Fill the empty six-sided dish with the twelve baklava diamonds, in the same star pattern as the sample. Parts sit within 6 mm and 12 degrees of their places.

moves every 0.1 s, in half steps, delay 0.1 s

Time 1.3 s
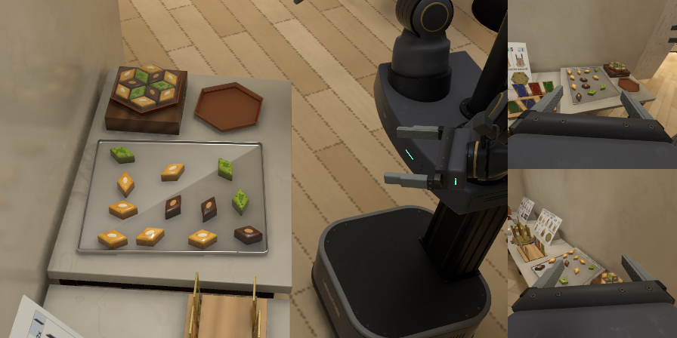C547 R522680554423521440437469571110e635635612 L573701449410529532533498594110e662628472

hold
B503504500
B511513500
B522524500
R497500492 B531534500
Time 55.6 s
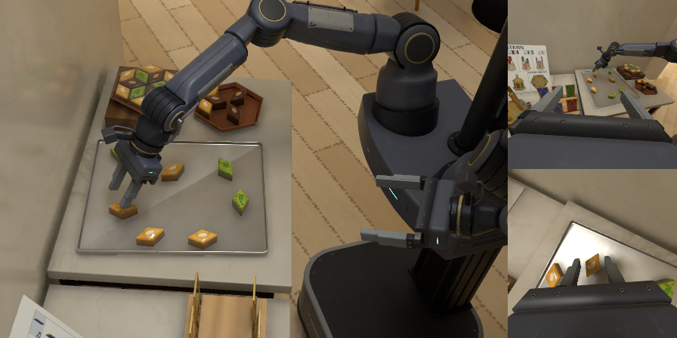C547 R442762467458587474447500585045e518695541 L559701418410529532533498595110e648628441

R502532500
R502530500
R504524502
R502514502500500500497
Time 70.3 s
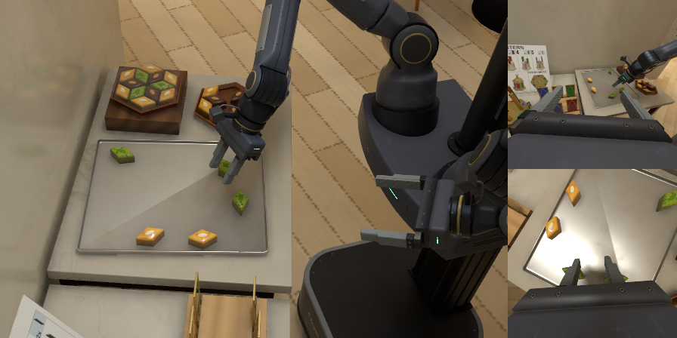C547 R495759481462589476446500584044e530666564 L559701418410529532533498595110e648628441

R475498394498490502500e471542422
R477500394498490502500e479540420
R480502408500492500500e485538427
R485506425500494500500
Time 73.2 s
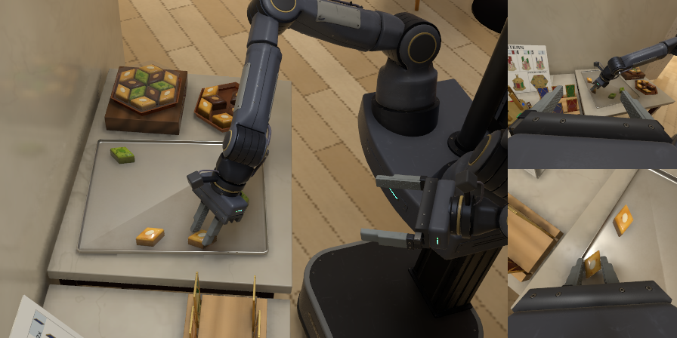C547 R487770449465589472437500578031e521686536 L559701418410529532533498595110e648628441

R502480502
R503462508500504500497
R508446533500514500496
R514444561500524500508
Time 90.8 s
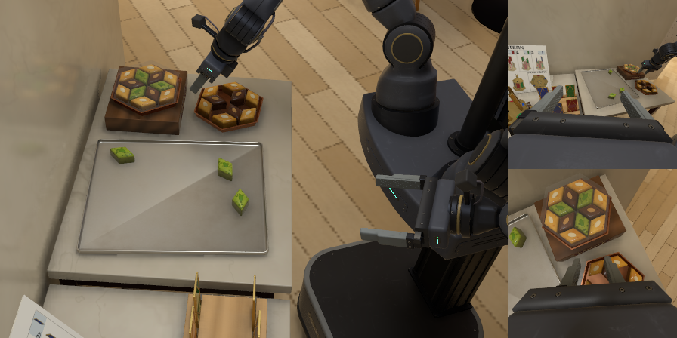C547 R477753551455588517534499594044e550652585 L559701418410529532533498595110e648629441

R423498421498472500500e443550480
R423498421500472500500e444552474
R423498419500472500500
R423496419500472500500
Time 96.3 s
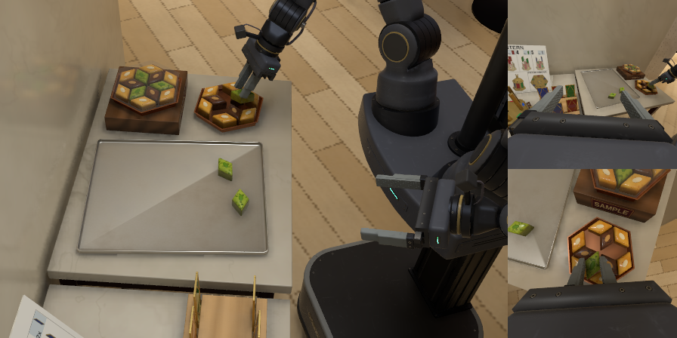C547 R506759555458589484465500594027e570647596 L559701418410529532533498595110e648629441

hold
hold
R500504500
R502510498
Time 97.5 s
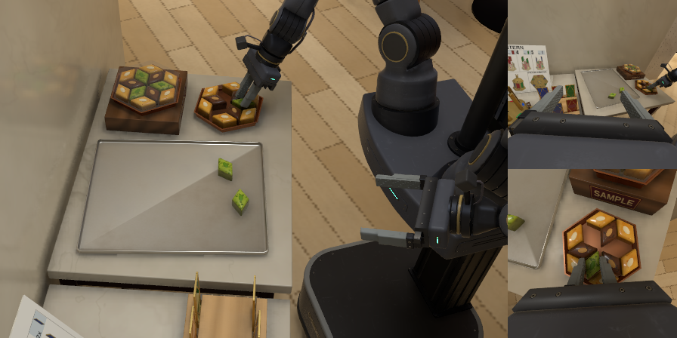C547 R507767555458589484465500594027e565654601 L559701418410529532533498595110e648629441

hold
hold
hold
hold
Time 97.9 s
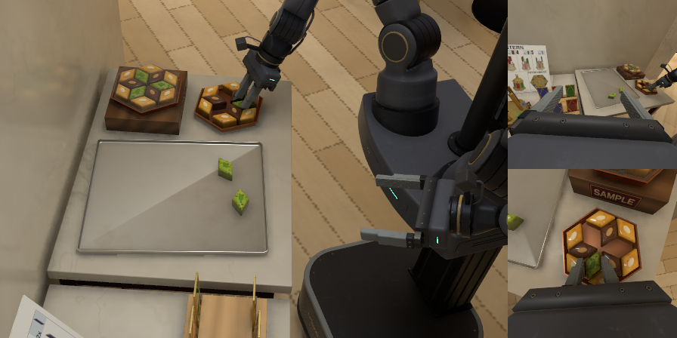C547 R507768555458589484465500594037e564655601 L559701418410529532533498595110e648629441

hold
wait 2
R502482496
R503466488500496500508
R503456460500486500500
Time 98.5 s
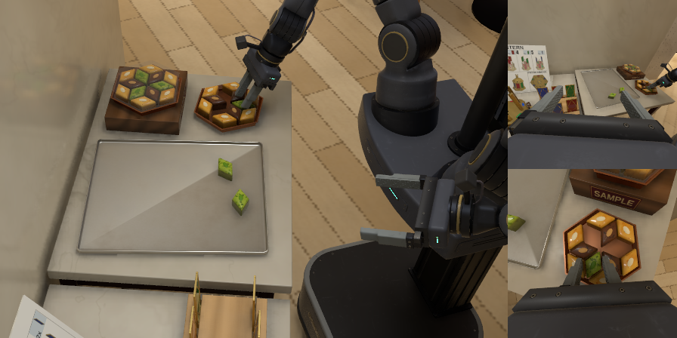C547 R507766555458589484464500593037e565653600 L559701418410529532533498595110e648629441

R501460428500478500500
R501472402500472500500
R501488390500470500500
R502496386500470500500e439532488
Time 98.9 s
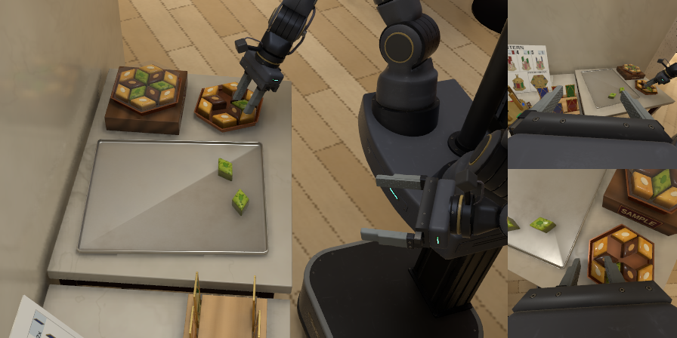C547 R507759539461589477450500586045e564648594 L559701418410529532533498595110e648629441

R502498384500470500500
R502500388500470500500
R502498386498470500500
R502498386498470500500
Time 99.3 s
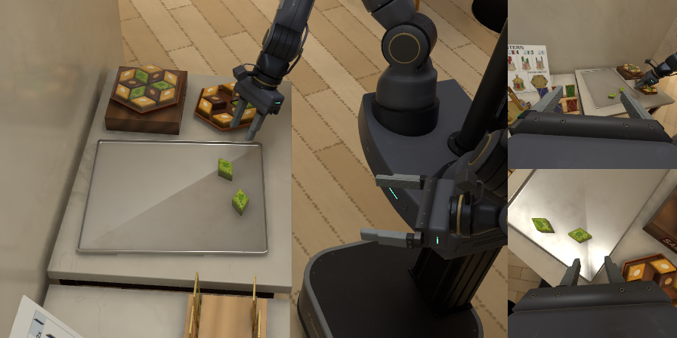C547 R507759514467589470432500573045e551655589 L559701418410529532533498595110e648629441

R504498388500470502500
R504500388500470502500e437544448
R503500392498470500500
R502502408498474500500
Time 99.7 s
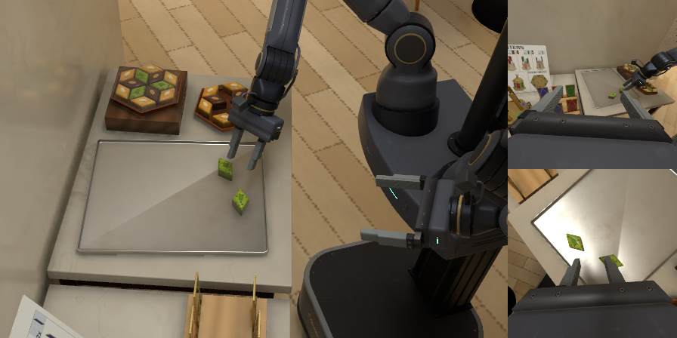C547 R507759491474589463418500557045e537663578 L559701418410529532533498595110e648629441

R503506420500478500500
R502510448500486500500
R502512468500490502500
R501508488
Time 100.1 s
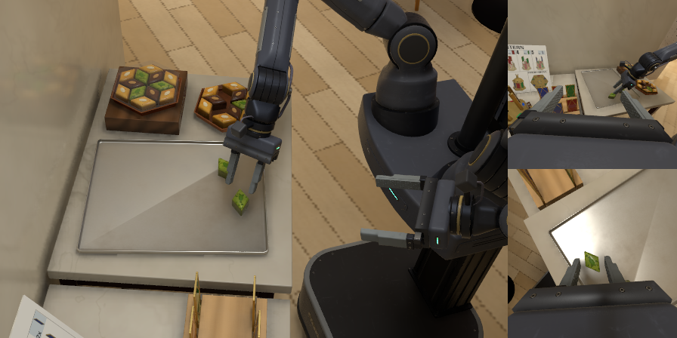C547 R507761476480589460411500545045e529671568 L559701418410529532533498595110e648629441

R502504496498498500500
hold
hold
R502508500
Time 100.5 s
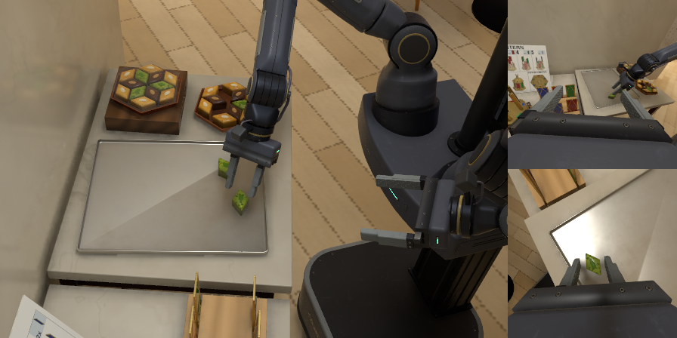C547 R507762475481589459410500543045e527672567 L559701418410529532533498595110e648629441

R502520500500500500497
R502528500
R500528502
R502520502
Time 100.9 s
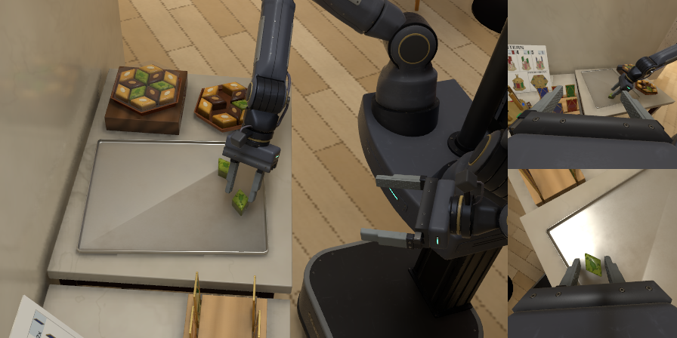C547 R507766475481589459410501543045e526674566 L559701418410529532533498595110e648629441

R502512500500500502497
R502506500
R502502502500500500497
hold
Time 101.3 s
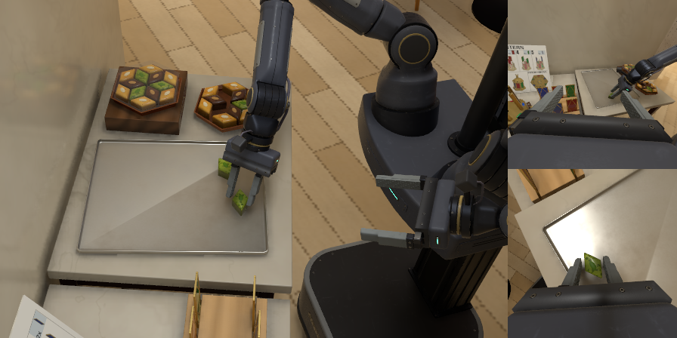C547 R507769475480589459410500543037e525675565 L559701418410529532533498595110e648629441

R500498502500500500497
hold
R502498500500500500497
hold
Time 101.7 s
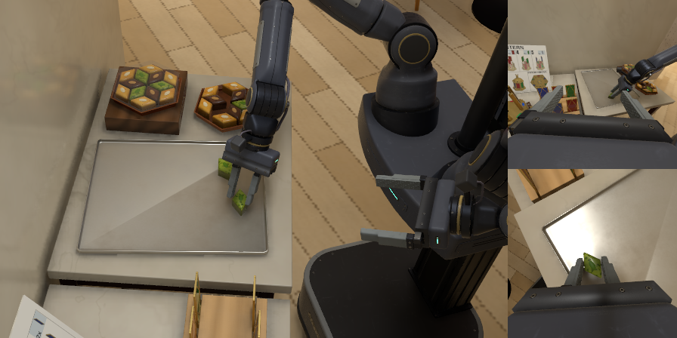C547 R507769475480589459410500543032e525676565 L559701418410529532533498595110e648629441

R502498500500500500497
hold
hold
R502482502
R500464506
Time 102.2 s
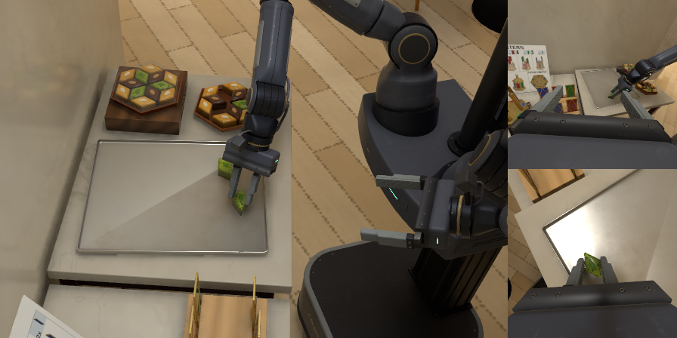C547 R507769475481589459410500543030e525676565 L559701418410529532533498595110e648629441

R496450528500510500500
R490446555500520500497e535458546
R484460583500526500496e544458559
R479478601500530500508e548462563
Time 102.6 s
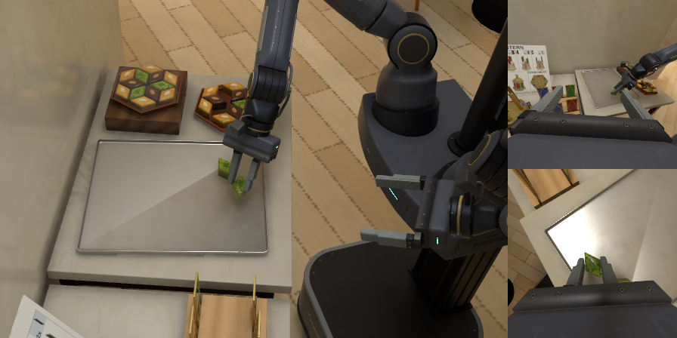C547 R506760480478589460413500549029e530669571 L559701418410529532533498594110e648628441

R479492609500532500500
R478496611500532500500
R479500609500530500508
R479500609500530500500
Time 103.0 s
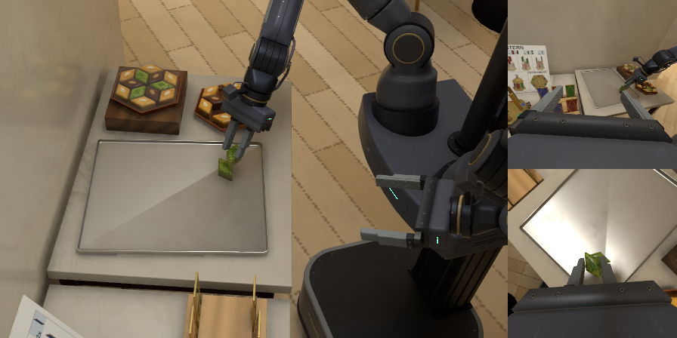C547 R501757502470589466426500567028e541661583 L559701418410529532533498594110e648628441

R479500609502532500500
R478500613502532500500e550480535
R478500611500532500500e546484533
R479500607500530500500e542486527
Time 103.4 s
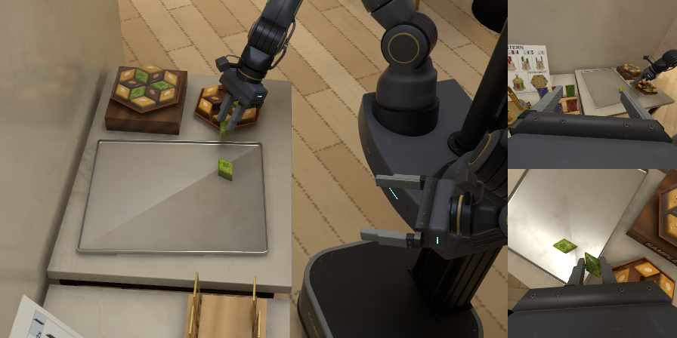C547 R497757525463589474443500582027e552656591 L559701418410529532533498595110e648628441

R482500591500526500500e533488518
R487504579502522502500e525494514
R490508553502516502500
R496510532500510500500
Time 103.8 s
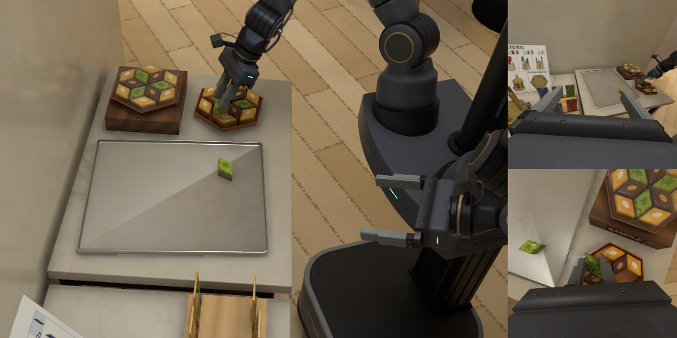C547 R493758545458589482460500592027e559654596 L559701418410529532533498595110e648628441

R497506516500506500500
hold
hold
hold
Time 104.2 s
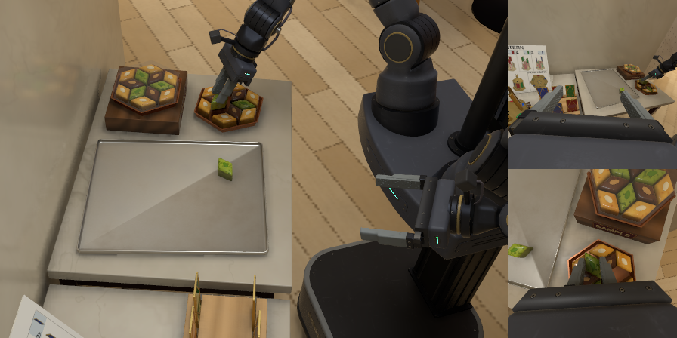C547 R492760550457589484465500594027e559654597 L559701418410529532533498595110e648629441

R504504498
R502510498
R502516498
R502518500
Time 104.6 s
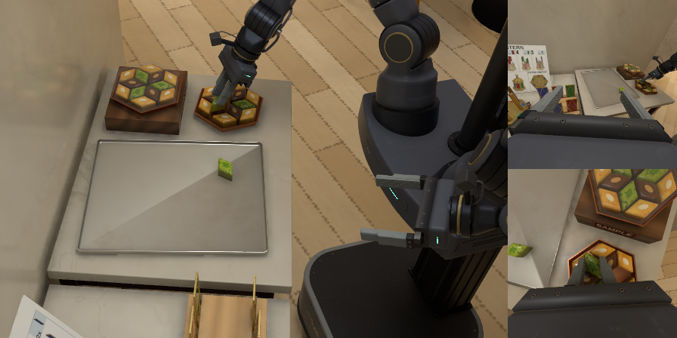C547 R492761549457589484465500593027e559655597 L559701418410529532533498595110e648629441

R504520500
R502520500
R502518500
R500514500
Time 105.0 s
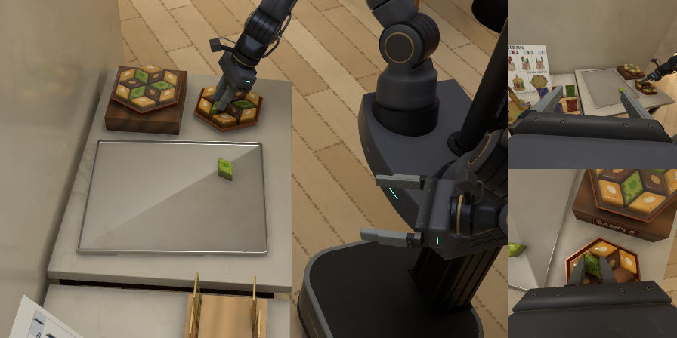C547 R492766549458589484465500594027e556657597 L559701418410529532533498595110e648629441

R502508500
R502502500500500500510
hold
hold
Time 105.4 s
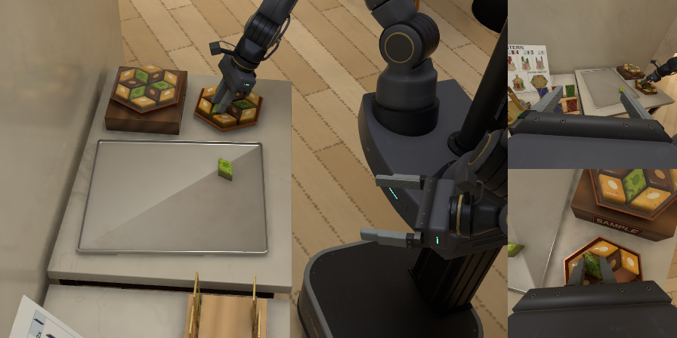C547 R492768549458589484465500593027e554658597 L559701418410529532533498595110e648629441

hold
R502500500
hold
hold
hold
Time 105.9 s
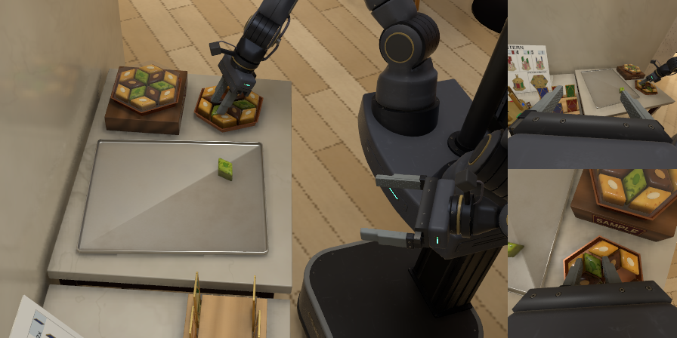C547 R492768549458589484464500593037e554659597 L559701418410529532533498595110e648629441

R502480496500502500500
R503464490500508500508
R506458470500518500500
R507464450500530500500
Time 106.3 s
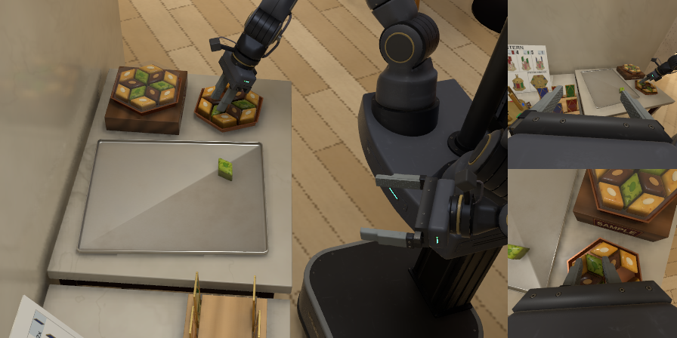C547 R492763548457589486468500595037e556656596 L559701418410529532533498595110e648629441

R507472432500536500500
R509484424500538500500
R511494423500540500500
R511498421500542502500e438526444
